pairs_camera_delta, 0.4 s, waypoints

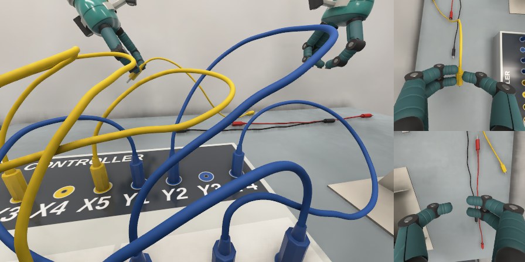R 286 -145 384, -16 90 40, -9 -42 90, 23, tips 0 -20 129, 12 20 130, -12 20 130. L -125 -127 361, 50 76 42, 18 39 -91, 7, tips 0 13 129, 12 -10 131, -12 -11 131. Base. Head 0 23. Camera 984, 0 -92 -39

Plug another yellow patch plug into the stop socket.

R: position x=+0 y=+10 z=+10 rotation rx=+0.2 ry=+0.6 rz=-0.5 grip=-1 thumb thumb_x=+0 thumb_y=+0 thumb_z=+0 index index_x=+0 index_y=+0 index_z=+0 middle middle_x=+0 middle_y=+0 middle_z=+0 | L: position x=+8 y=-1 z=-7 rotation rx=+0.0 ry=+4.1 rz=-0.9 grip=-7 thumb thumb_x=+0 thumb_y=-17 thumb_z=-12 index index_x=+0 index_y=+15 index_z=-10 middle middle_x=+0 middle_y=+16 middle_z=-10 | base forward=+0 left=+0 turn_left=+0.0
